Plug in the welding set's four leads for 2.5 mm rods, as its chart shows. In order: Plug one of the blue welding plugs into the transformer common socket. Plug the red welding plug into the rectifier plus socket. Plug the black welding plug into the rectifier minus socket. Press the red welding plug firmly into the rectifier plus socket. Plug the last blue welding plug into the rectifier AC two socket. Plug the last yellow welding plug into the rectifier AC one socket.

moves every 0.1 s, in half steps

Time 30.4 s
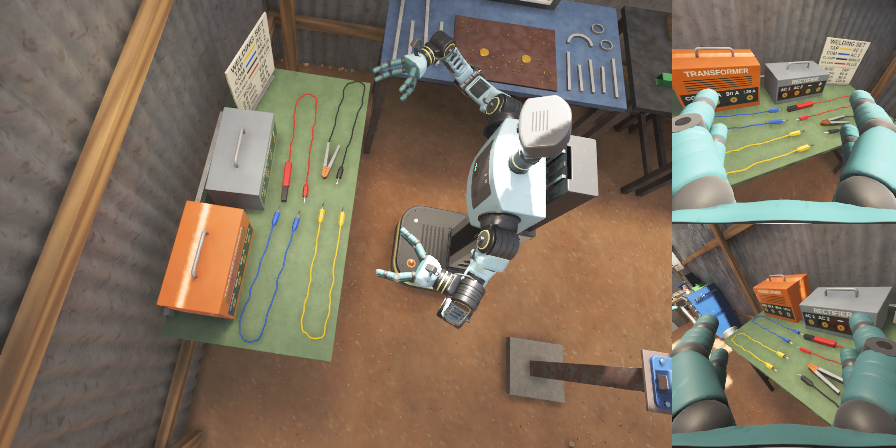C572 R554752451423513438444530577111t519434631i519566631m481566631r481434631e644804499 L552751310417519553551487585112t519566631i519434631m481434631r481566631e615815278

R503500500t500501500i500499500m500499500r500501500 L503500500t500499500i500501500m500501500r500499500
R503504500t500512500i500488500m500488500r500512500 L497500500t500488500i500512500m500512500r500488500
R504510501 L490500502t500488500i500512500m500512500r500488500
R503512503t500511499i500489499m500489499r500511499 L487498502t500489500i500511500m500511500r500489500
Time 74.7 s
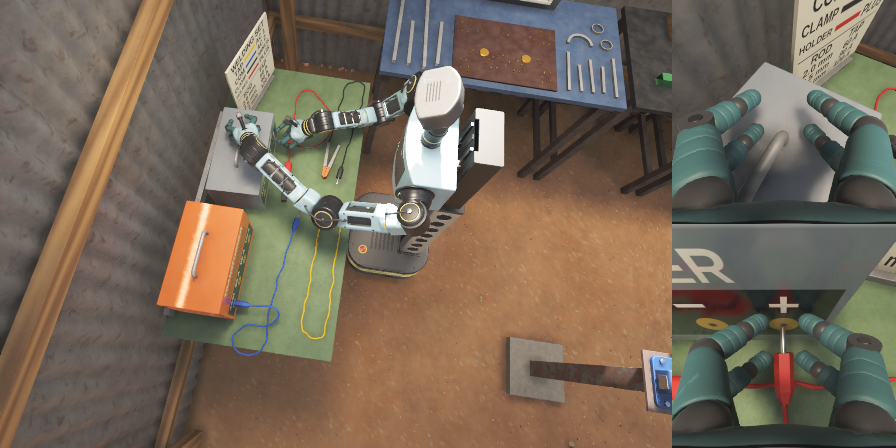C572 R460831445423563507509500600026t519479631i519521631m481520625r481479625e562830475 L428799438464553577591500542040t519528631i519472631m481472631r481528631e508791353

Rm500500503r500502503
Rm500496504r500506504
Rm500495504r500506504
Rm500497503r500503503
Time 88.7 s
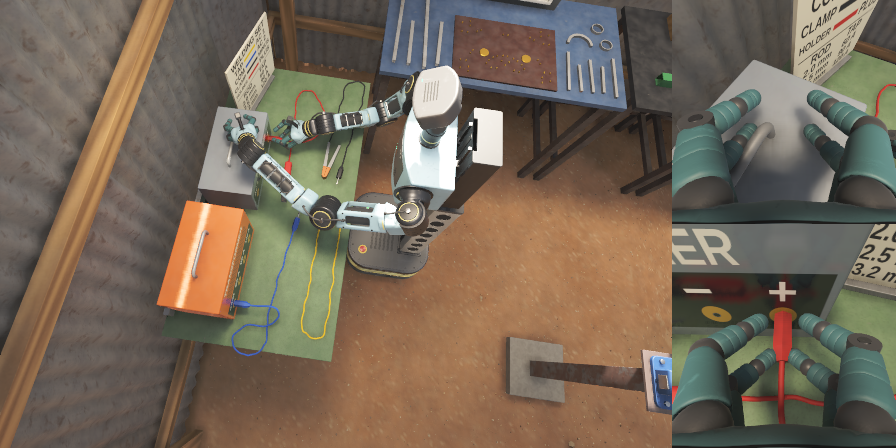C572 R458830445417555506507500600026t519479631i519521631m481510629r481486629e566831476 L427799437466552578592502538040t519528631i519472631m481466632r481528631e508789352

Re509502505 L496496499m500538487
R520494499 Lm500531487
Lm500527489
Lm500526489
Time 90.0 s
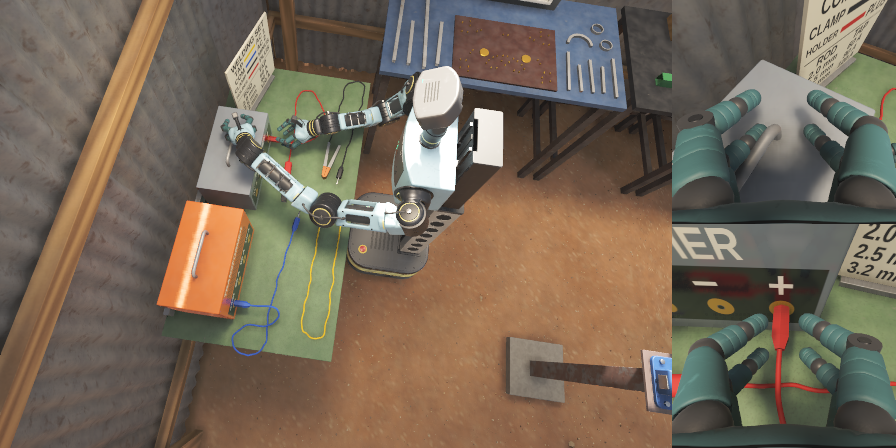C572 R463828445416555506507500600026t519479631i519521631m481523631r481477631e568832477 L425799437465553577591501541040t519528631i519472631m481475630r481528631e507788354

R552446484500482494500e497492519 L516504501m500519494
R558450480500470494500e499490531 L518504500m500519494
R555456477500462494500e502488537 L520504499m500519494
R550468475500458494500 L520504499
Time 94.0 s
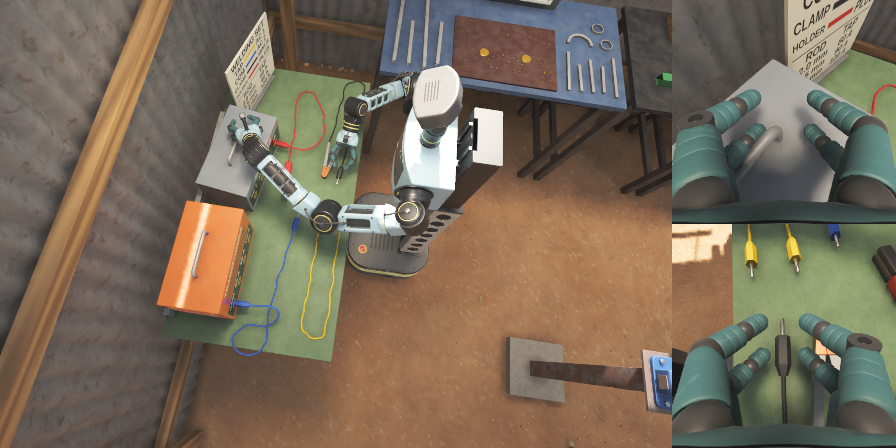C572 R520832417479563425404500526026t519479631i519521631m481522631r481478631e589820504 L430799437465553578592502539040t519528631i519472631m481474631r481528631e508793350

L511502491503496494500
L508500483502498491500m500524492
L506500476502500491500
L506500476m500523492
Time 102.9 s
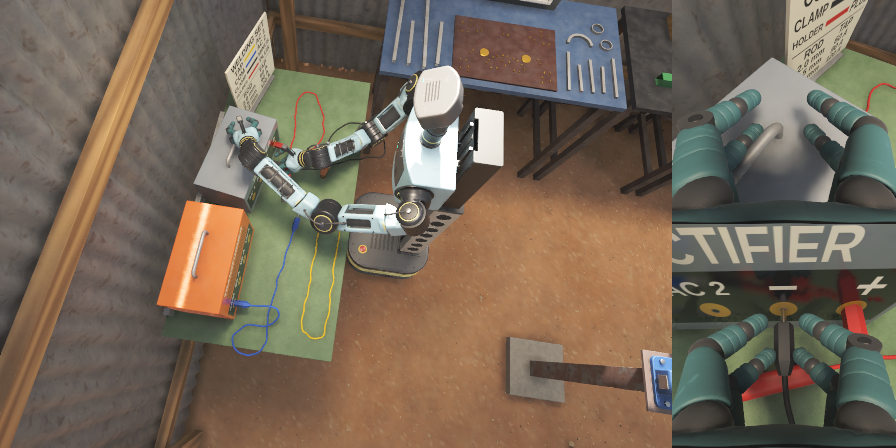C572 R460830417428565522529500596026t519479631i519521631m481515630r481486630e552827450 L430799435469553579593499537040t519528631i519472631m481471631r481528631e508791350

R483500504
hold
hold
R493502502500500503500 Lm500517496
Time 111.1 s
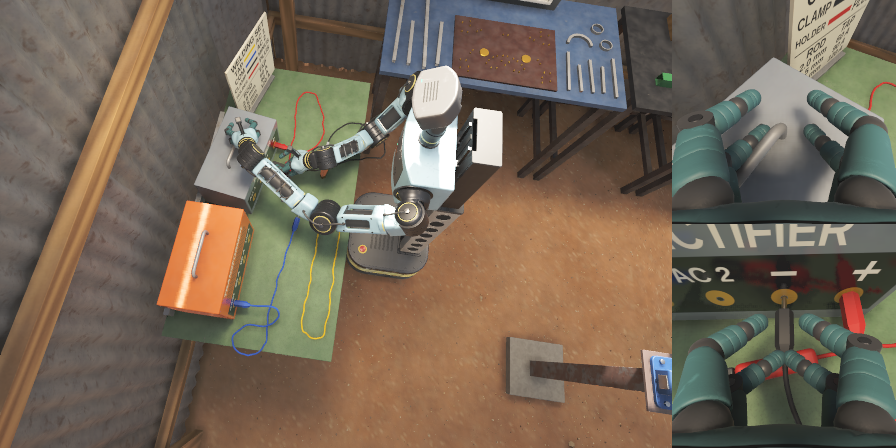C572 R464830415427565521528500596026t519479631i519521631m481506627r481494627e556829451 L429799434469553579593499536040t519528631i519472631m481479630r481528631e508791349

R593498438503476505500m500486492r500513492 Lm500525489
R592510424502468507500e542520513 Lm500524490
R582524423502464507500e537518522 Lm500523490
R558540444500472506500e531514525 Lm500523491
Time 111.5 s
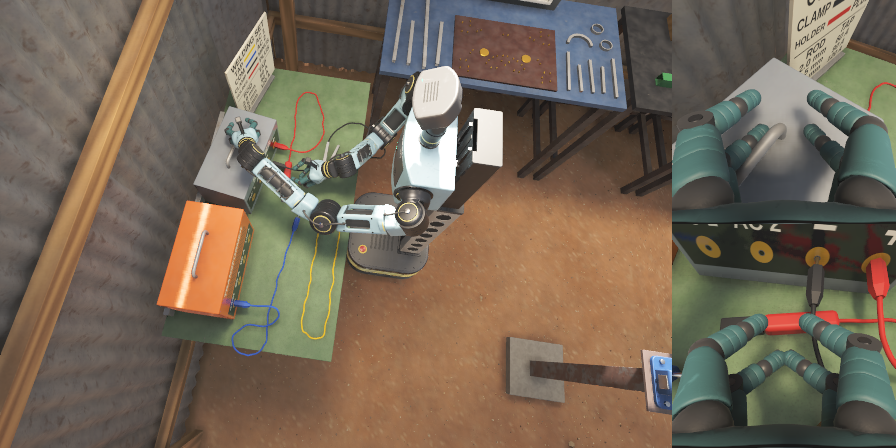C572 R481831402422561508511500599026t519479631i519521631m481506627r481495626e564832453 L429799434470553579593499536040t519528631i519472631m481478630r481528631e508791349

R535546467500482503500e524510521 Lm500522491
R518544486e517506518 Lm500521492
R511536494500496500500
R507526498 Lm500520493
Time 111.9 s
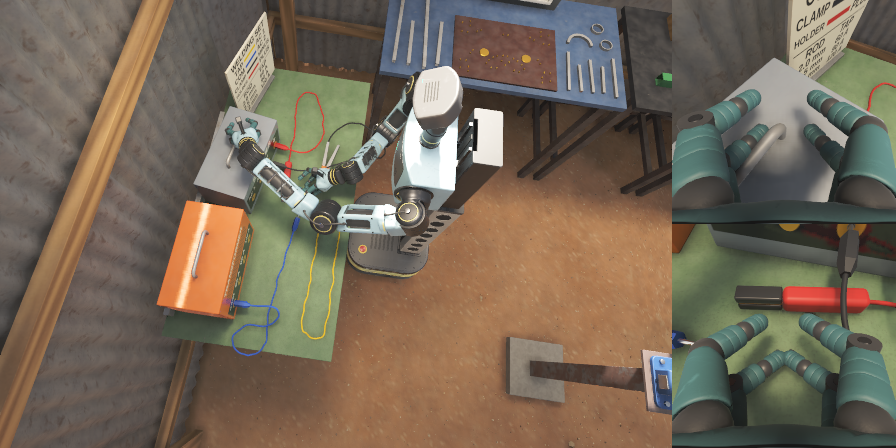C572 R484839398420560503503500600026t519479631i519521631m481506627r481495626e568834456 L429799434470553579593499536040t519528631i519472631m481477630r481528631e508791349

R506516500 Lm500519494
R506508500 Lm500518494
Lm500517494
Lm500517495
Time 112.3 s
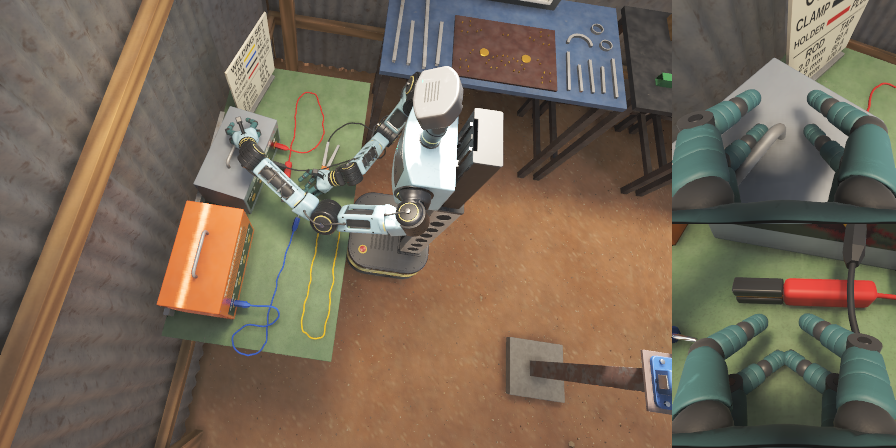C572 R485842398420561502502500600026t519479631i519521631m481506627r481495626e569834457 L429799434469553579593499537040t519528631i519472631m481476630r481528631e508791349

Lm500516495
Lm500516495
Lm500515495
Lm500515496
R504498501 Lm500514496
R504498504
Lm500514496
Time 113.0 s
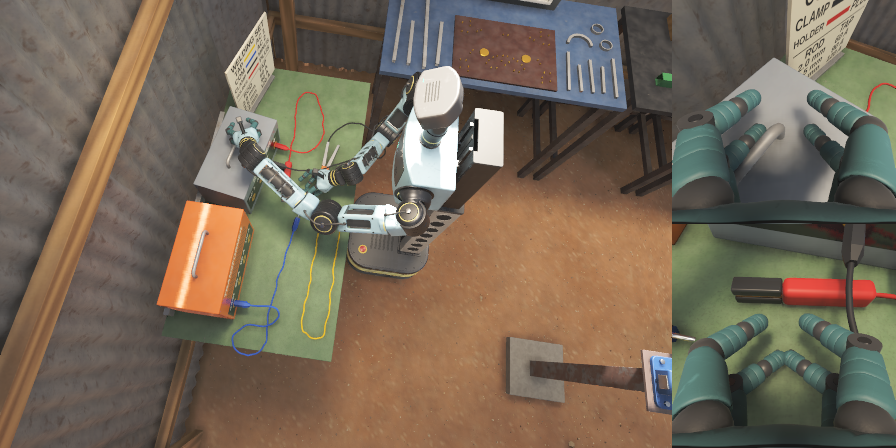C572 R485842398420561502502500600026t519479631i519521631m481506627r481495626e569834457 L429799434469553579593499537040t519528631i519472631m481475631r481528631e508791349

R504498501 Lm500514496
Lm500513497
hold
Lm500513497
Rm500517504r500483505 Lm500513497
Lm500512497
Rr500484504
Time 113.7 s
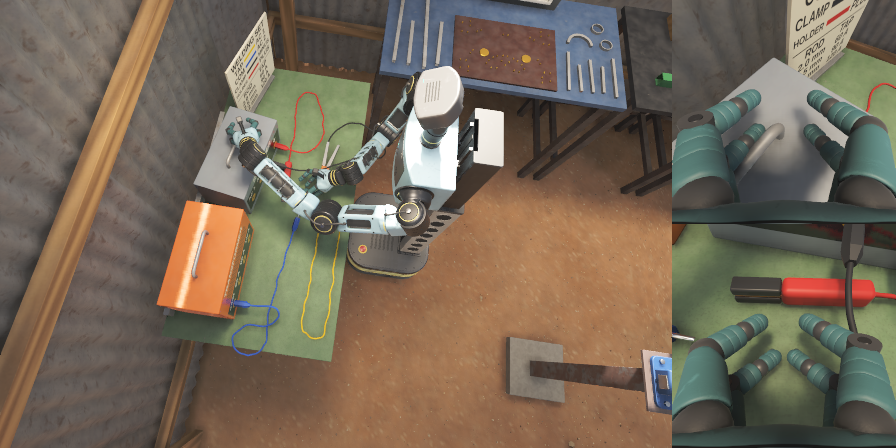C572 R485842398420561502502500600026t519479631i519521631m481515629r481486630e569834457 L430799434469553579593499537040t519528631i519472631m481473631r481528631e508791349

Rm500508502
Lm500512497
hold
Lm500512497
hold
Lm500512497
hold
Lm500512497
hold
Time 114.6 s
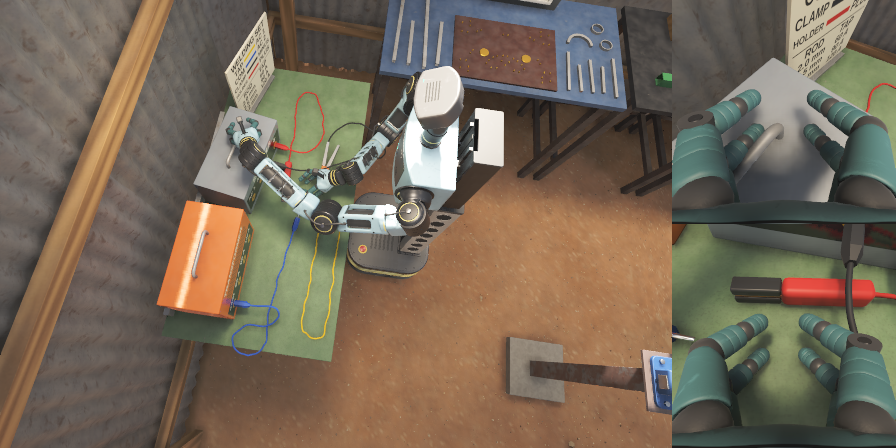C572 R485842398420561502502500600026t519479631i519521631m481522631r481477631e569834457 L430799434469553579593499537040t519528631i519472631m481472631r481528631e508791349

hold
R500476503m500499500r500501500 Lm500511498
R492452509500504500500
R474428525500512503500
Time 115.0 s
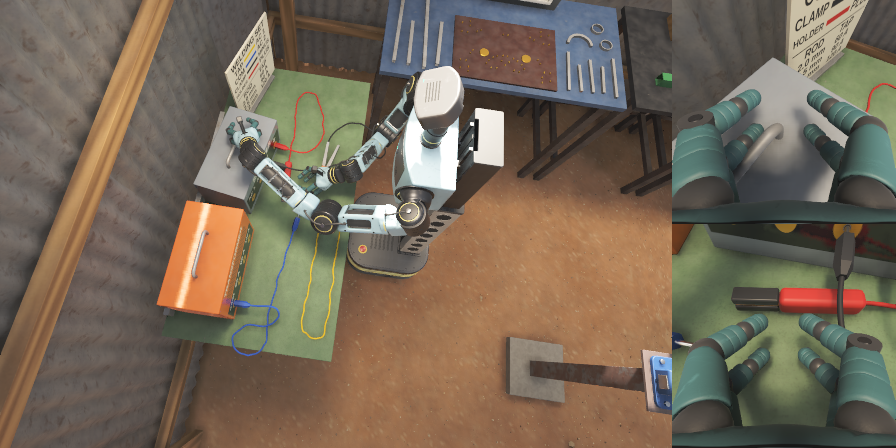C572 R484837399421561503504500600026t519479631i519521631m481522631r481478631e568834456 L430799434469553579593499537040t519528631i519472631m481472631r481528631e508791349

R456418543500520503500e451482480
R435426563500526503500e442476483
R423444571500530503500e443474489 Lm500512497
R427470563500526503500
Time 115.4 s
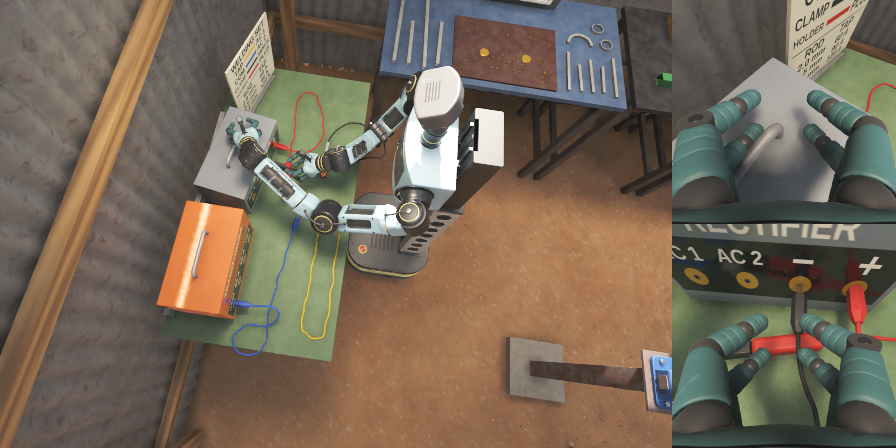C572 R471825411421560516520500598026t519479631i519521631m481521631r481478631e559830453 L430799434469553579593499537040t519528631i519472631m481472631r481528631e508791349

R442488547500518503500
R458502529501510501500 Lm500512497
R470508519501506501500
R484506509
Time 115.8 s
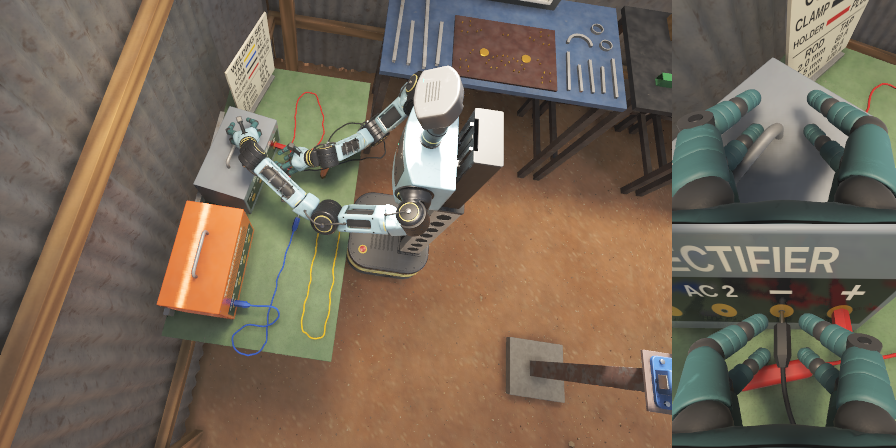C572 R463825417422559521526500597026t519479631i519521631m481521631r481478631e555828452 L430799434469553579593499537040t519528631i519472631m481472631r481528631e508791349

hold
hold
R504498498
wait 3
R505508497
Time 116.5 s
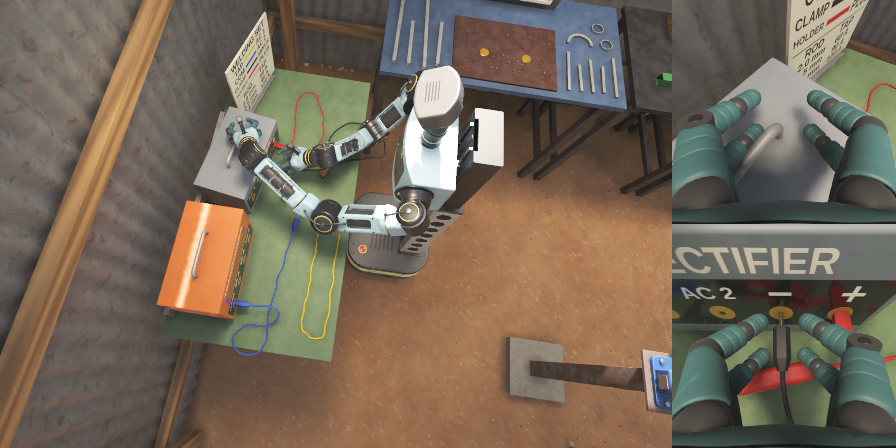C572 R463826417422559521526500596026t519479631i519521631m481521631r481478631e554828453 L430799434469553579593499537040t519528631i519472631m481472631r481528631e508791349

R508518497500502500500
R510526495
R508526497
R505518497
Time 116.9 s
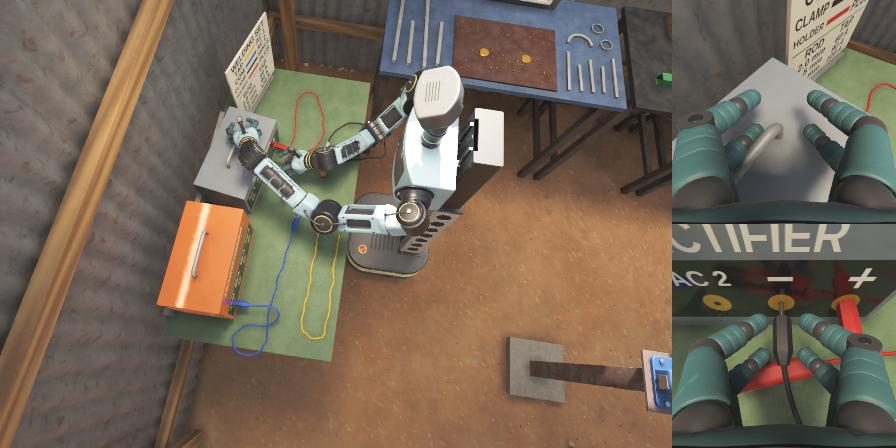C572 R463830416423559522527500596026t519479631i519521631m481521631r481478631e556829453 L430799434469553579593499537040t519528631i519472631m481472631r481528631e508791349

R504512498
Lm500513497
R504502501
hold
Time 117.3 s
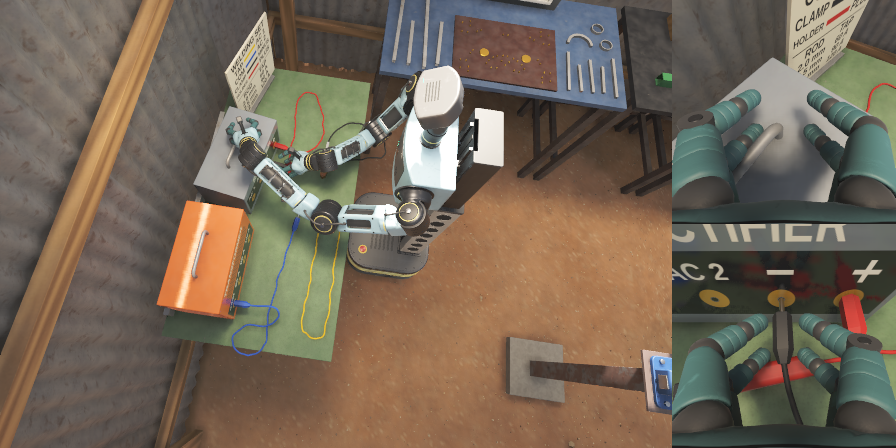C572 R463832416423559522527500596026t519479631i519521631m481521631r481478631e557829453 L430799434469553579593499537040t519528631i519472631m481472631r481528631e508791349

hold
hold
Rm500493500r500508500
Rm500477492r500523492
Rm500476490r500524490
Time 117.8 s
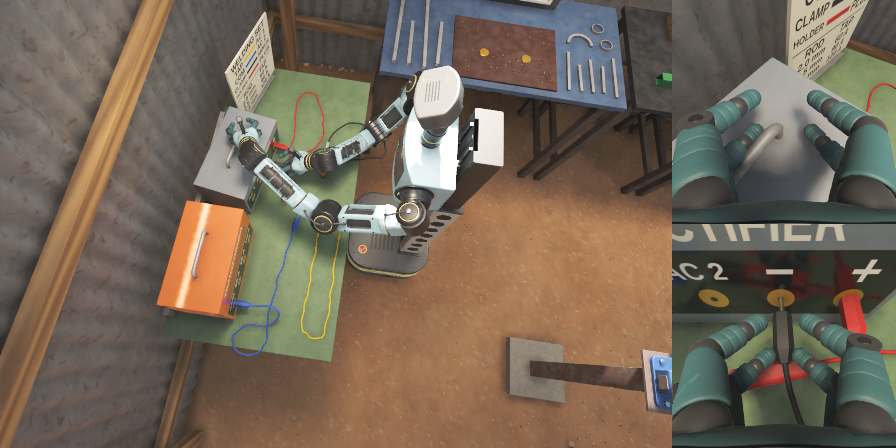C572 R463832416423559522527500596026t519479631i519521631m481514630r481485630e557829453 L430799434469553579593499537040t519528631i519472631m481472631r481528631e508791349

Rm500477489r500523489
Rm500477488r500523488
Lm500514497
hold
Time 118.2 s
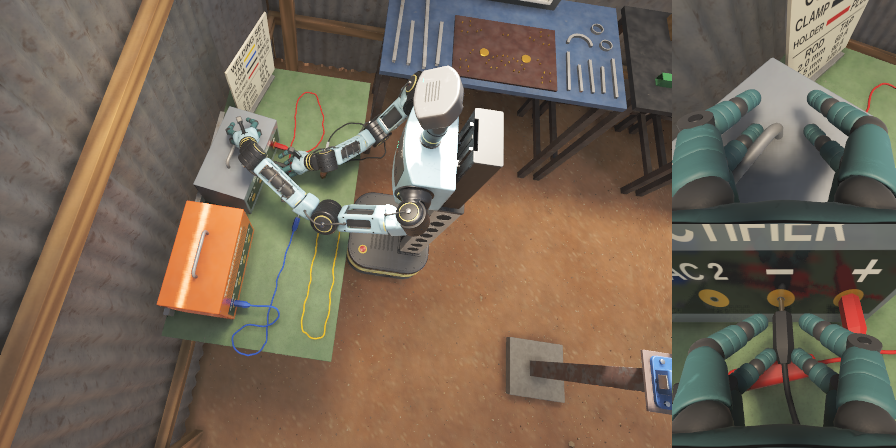C572 R463832416423559522527500596026t519479631i519521631m481514630r481485630e557829453 L430799434469553579593499537040t519528631i519472631m481472631r481528631e508791349

hold
hold
R500494497500506497500
R496490496498510493500
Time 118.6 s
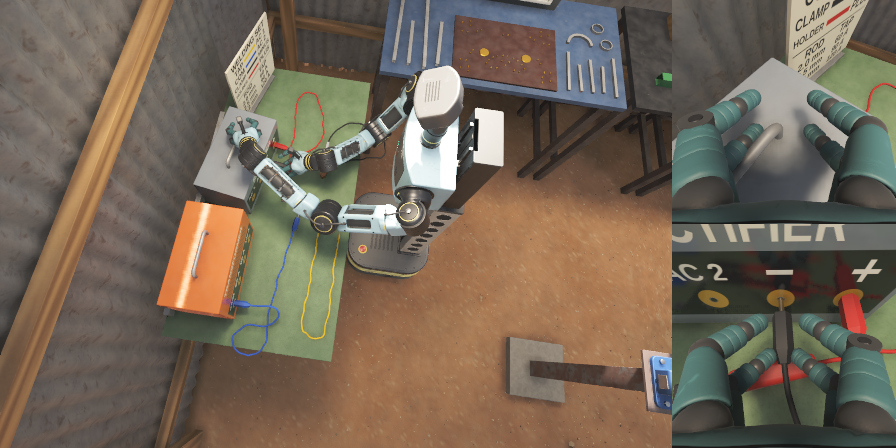C572 R463832416424560523529500596026t519479631i519521631m481513629r481486630e557829452 L430799434469553579593499537040t519528631i519472631m481471631r481528631e508791349

R490490496
R484492499498504496500
R479496505e479488500
R476498508 Lm500515497
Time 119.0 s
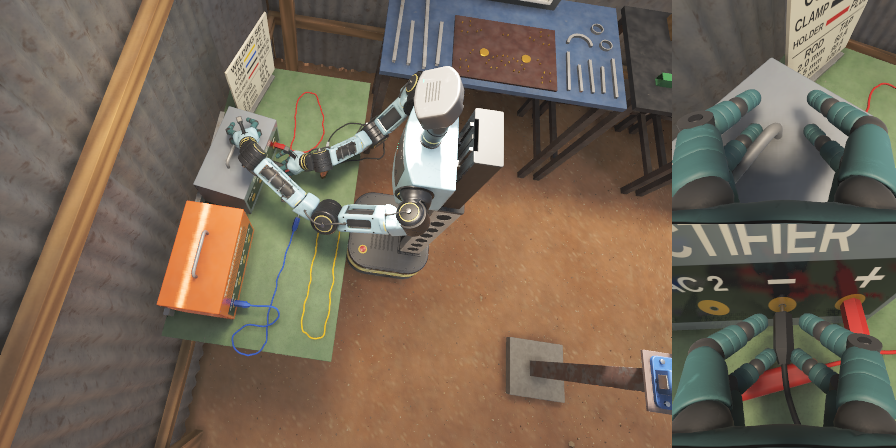C572 R460831416427563525532500595026t519479631i519521631m481513629r481485630e554827449 L430799434469553579593499537040t519528631i519472631m481471631r481528631e508791349

hold
Lm500516497
Lm500518496
Lm500519496
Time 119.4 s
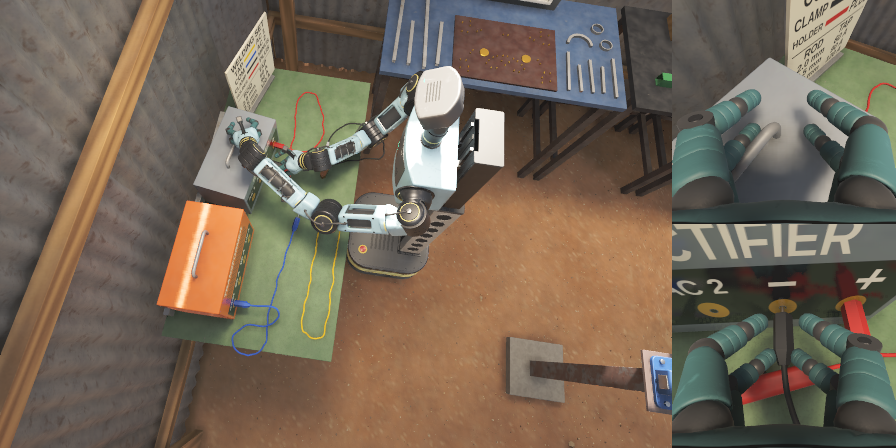C572 R460831416427564525531500595026t519479631i519521631m481513629r481485630e553826450 L430798434470553579593499536040t519528631i519472631m481468632r481528631e508791350

Lm500520495
hold
Lm500521495
hold
Lm500522494
R496498502 Lm500523494
Lm500524493
hold
